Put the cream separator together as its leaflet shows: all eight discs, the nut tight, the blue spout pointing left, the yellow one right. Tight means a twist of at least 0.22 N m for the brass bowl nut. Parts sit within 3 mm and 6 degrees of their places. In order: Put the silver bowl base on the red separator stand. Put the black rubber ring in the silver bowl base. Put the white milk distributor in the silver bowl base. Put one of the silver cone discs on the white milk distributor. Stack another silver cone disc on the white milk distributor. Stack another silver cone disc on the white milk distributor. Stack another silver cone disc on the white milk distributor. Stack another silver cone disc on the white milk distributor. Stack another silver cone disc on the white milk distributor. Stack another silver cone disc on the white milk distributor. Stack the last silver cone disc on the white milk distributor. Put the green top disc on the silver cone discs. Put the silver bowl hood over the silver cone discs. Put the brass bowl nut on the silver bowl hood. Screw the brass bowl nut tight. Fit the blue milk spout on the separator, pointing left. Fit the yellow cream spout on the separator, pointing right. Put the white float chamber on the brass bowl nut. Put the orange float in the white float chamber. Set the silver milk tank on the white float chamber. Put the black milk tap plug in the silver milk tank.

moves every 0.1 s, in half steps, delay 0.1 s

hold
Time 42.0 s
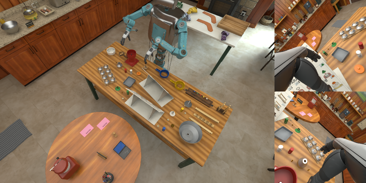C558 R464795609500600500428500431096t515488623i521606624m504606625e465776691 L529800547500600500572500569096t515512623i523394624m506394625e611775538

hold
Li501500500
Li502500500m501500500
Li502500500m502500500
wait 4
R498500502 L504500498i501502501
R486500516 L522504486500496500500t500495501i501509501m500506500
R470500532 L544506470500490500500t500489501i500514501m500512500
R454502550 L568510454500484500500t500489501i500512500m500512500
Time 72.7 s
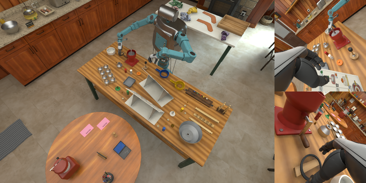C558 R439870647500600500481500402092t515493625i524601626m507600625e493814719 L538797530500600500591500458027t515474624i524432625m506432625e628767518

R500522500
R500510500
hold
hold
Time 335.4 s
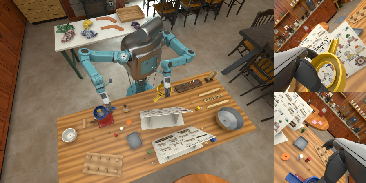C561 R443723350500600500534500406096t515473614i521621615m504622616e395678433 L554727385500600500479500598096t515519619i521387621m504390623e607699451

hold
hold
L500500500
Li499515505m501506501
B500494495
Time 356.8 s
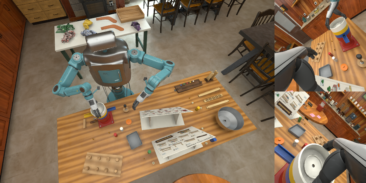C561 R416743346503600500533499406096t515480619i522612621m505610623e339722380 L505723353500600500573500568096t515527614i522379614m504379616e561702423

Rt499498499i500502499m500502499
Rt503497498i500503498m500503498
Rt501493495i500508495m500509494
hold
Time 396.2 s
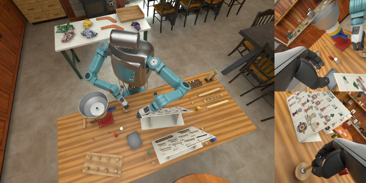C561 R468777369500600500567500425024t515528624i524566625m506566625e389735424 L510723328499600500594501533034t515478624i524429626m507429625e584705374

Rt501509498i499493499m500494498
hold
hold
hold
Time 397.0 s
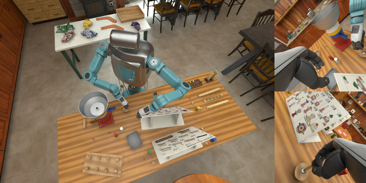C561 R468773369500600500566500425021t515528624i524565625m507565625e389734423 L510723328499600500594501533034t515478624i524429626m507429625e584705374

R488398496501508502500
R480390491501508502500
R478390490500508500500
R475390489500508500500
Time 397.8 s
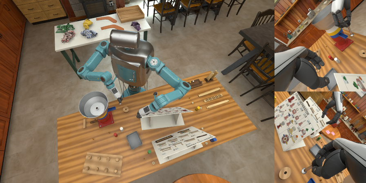C561 R459728365500600500557500418021t515528624i524565625m507565625e386711416 L510723328499600500594501534034t515478624i524429626m507429625e584705374

R474392488500508500500e501426495
R474390488500508500500
R474390488500508500500
R472392489500508500500
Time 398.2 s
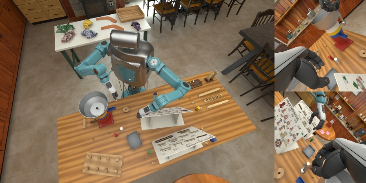C561 R453705363500600500552500415021t515529624i524565625m506565625e386696415 L510723328499600500594501534034t515478624i524429626m507429625e584705374

R468396486501508502500e509420511
R451408476501510502500e500422519 Le500498500
R431424467498510501500e497444518
R414452461498508501500e490472515
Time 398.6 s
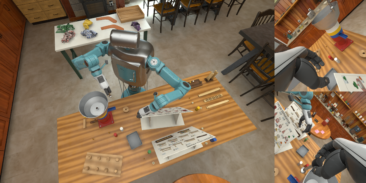C561 R445685359500600501546501411021t515529624i524565625m506565625e388679417 L510723328499600500594500533034t515478624i524429626m507429625e584705374

R404474457500508500500e484484516
R398490454500510500500
R403498456498508501500
R427518467498508501500
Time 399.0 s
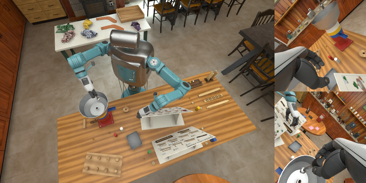C561 R424679350500600501541500409021t514529624i524565625m506565625e386675420 L510723328499600500594500534034t515478624i524429626m507429625e584705374

R453542479
R478574490500506500500
R492594495500508500500
R500592500498508501500
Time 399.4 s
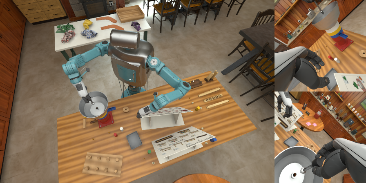C561 R416691346500600500537500407021t514529624i524565625m506565625e381681421 L510723328499600500594501533034t515478624i524429626m507429625e584705374

R501572502500506500500
R501540502
R502514499
hold
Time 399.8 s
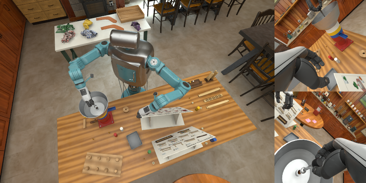C561 R416703346500600500533500406021t514529624i524565625m506565625e376691422 L510723328499600500594501533034t515478624i524429626m507429625e584705374

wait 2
R501502502
R501506502498500501500t502510498
R499510503
R499510503498500501500
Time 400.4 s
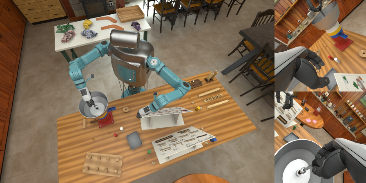C561 R416704346500600500533500406021t515529624i524565625m506565625e376692422 L510723328499600500594501534034t515478624i524429626m507429625e584705374

R500512504497500499500
R502512503497500499500
R502510503
R501510502498500501500
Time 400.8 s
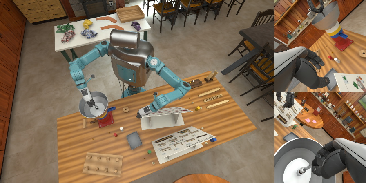C561 R416706347500600498533498406021t515529624i524565625m506565625e374694423 L510723328499600500594501533034t515478624i524429626m507429625e584705374

R500512500
R498512501
R498512501
R500512500
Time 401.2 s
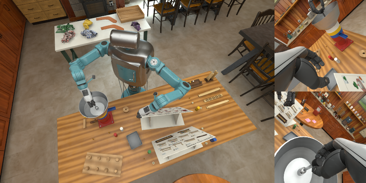C561 R416709347499600497533498406021t515529624i524565625m506565625e374696424 L510723328499600500594501533034t515478624i524429626m507429625e584705374

R502510499
R502508499
R500504500
hold
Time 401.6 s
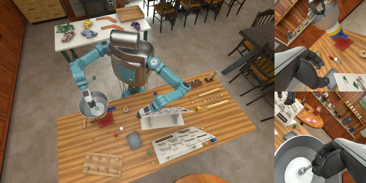C561 R416711347499600497533498406021t515529624i524565625m506565625e373697424 L510723328499600500594501534034t515478624i524429626m507429625e584705374

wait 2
R500500500t500505499i499497499m500498499
Rt501500500i500499500m500499500
Rt500499500i500501500m500501500
Rt500499500i500502500m500502500
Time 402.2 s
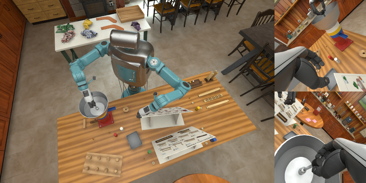C561 R416711347499600497533498406022t515528624i524565625m506565625e373697424 L510723328499600500594501533034t515478624i524429626m507429625e584705374

Rt500498500i500503500m500503500
Rt500497500i500503500m500503500
Rt500494500i500505500m500506500
hold
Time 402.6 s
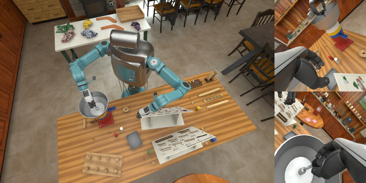C561 R416711347499600497533498406027t515526624i524568625m506568625e373697424 L510723328499600500594501534034t515478624i524429626m507429625e584705374

Ri500503500
Rt500498500
hold
Rm501500500
Ri499501500
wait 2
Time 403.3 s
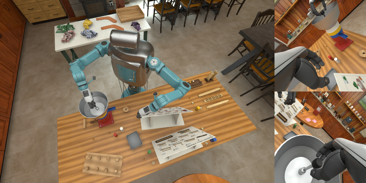C561 R416711347499600497533498406037t515521624i524573625m507573625e373697424 L510723328499600500594501534034t515478624i524429626m507429625e584705374

R500474500
R498450501
R490442511
R475452524
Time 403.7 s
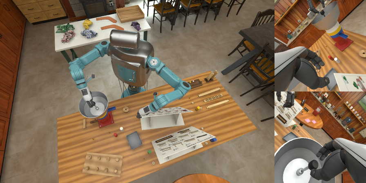C561 R416705347499600497533498406038t515520624i523573625m507573625e374694424 L510723328499600500594501534034t515478624i524429626m507429625e584705374

R451470543
R433488559
R424500567502500499500
R425506569
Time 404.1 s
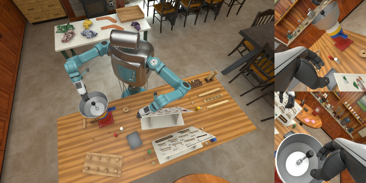C561 R405699357499600497533497406038t515520624i523573625m507573625e368692430 L510723328499600500594501533034t515478624i524429626m507429625e584705374

R425508569
R424510567503500501500
R425508569
R425508569
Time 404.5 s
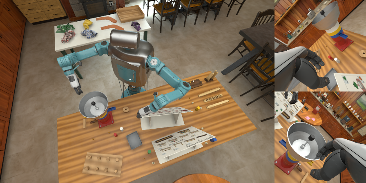C561 R389701372500600498533498406038t515520624i523573625m507573625e358697444 L510723328499600500594501533034t515478624i524429626m507429625e584705374

R425508569504500500500
R425508569
R425510569e478504583
R425510566
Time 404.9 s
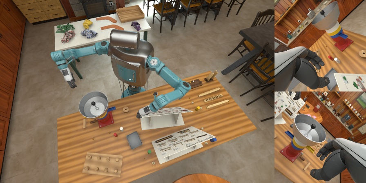C561 R373703386500600499533499406038t515520624i523573625m507573625e351700460 L510723328499600500594501533034t515478624i524429626m507429625e584705374

R436506557
R453504542502500499500
R474502523
hold
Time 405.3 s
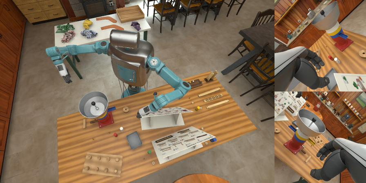C561 R361704397500600499533499406038t515520624i523573625m507573625e349700474 L510723328499600500594501533034t515478624i524429626m507429625e584705374

hold
hold
hold
hold
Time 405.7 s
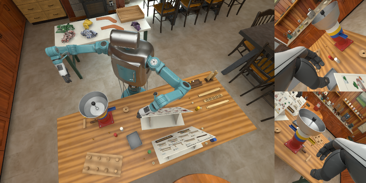C561 R361704398500600500533500406038t515520624i523573625m507573625e349700475 L510723328499600500594501534034t515478624i524429626m507429625e584705374

hold
hold
hold
hold
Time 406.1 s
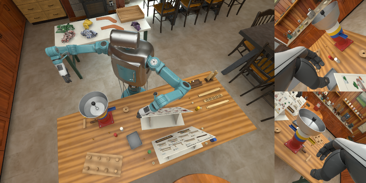C561 R361704398500600500533500406038t515520624i523573625m507573625e349700475 L510723328499600500594501533034t515478624i524429626m507429625e584705374

hold
hold
hold
hold
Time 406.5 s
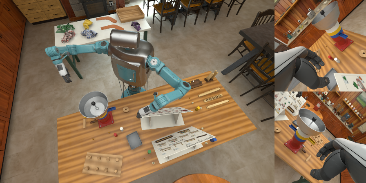C561 R361704398500600500533500406038t515520624i523573625m507573625e349700475 L510723328499600500594501533034t515478624i524429626m507429625e584705374

done
